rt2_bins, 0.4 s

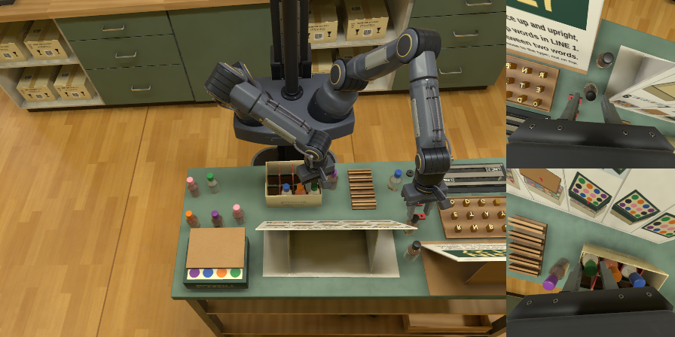R 429 62 99, 0 -1 -100, 37 -93 0, 33. L 553 362 133, 17 3 -99, 19 -98 0, 40. Base. Camera 1120 -7 1255, -55 -10 -83, -2 99 -10

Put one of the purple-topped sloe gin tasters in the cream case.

0 129 126 140 128 128 128 162 128 128 128 128 128 128 162 128 128 128
